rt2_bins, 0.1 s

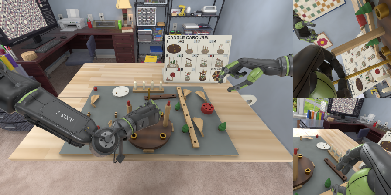R 471 -285 239, -3 55 -84, 72 59 37, 27, tips 15 26 124, 24 68 125, 7 68 126, -10 40 66, -22 39 59. L 449 -11 152, 97 -7 -22, 6 100 -7, 0, tips 18 -37 106, 20 -52 108, 6 -45 63, -10 -43 56, -22 -42 51. Base. Head 0 42. Camera 107 -2 502, 74 0 -67, 0 -100 0

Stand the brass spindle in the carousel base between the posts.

0 128 128 128 128 128 128 186 128 128 128 128 128 128 128 128 128 128 128 128 128 128 128 128 128 127 128 128 128 255 128 128 128 128 128 128 128 128 128 128 128 128 128 128 128 128 128 128 128 128
